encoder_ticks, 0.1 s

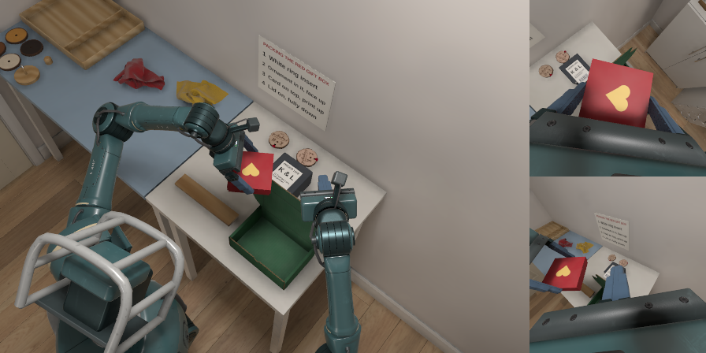R joints 85 18 -36 91 -109 82 3, 547 -3 1282, 53 70 -48, 83 -56 10, 0. L joints 107 49 -69 105 -79 91 20, 462 158 1201, 37 -33 -87, -65 -76 1, 105. Torso joints 384. Base. Camera 97 -365 2215, 32 41 -85, 81 -59 2
3011,2252,1638,3086,803,2980,2077,0,3270,2607,1260,3245,1153,3079,2280,105,384,0,0,2048

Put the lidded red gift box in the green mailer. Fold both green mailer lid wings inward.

3010,2253,1638,3087,803,2980,2078,0,3271,2606,1260,3245,1153,3080,2280,101,384,-19,-18,2116
